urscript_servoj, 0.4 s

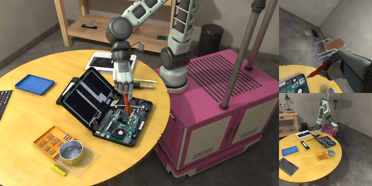R joints 90 -11 113 107 57 51 -82, 701 299 992, 7 9 -99, 23 97 11, 3, tips 14 33 104, 16 62 108, 5 34 53, -8 32 49, -18 32 45. Camera 917 861 1523, -32 -68 -66, -91 42 0
servoj([1.5714, -0.1920, 1.9696, 1.8600, 0.9875, 0.8905, -1.4352])
rq_move(247)
set_thumb([0.014, 0.033, 0.104])
set_index([0.016, 0.062, 0.108])
set_middle([0.005, 0.034, 0.053])
set_ring([-0.008, 0.032, 0.049])
set_little([-0.018, 0.032, 0.045])

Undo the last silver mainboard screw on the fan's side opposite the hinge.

servoj([1.1633, -0.1292, 1.6943, 1.9264, 0.6629, 0.5505, -0.8290])
rq_move(255)
set_thumb([0.015, 0.045, 0.099])
set_index([0.016, 0.050, 0.106])
set_middle([0.005, 0.034, 0.054])
set_ring([-0.008, 0.032, 0.050])
set_little([-0.017, 0.032, 0.045])
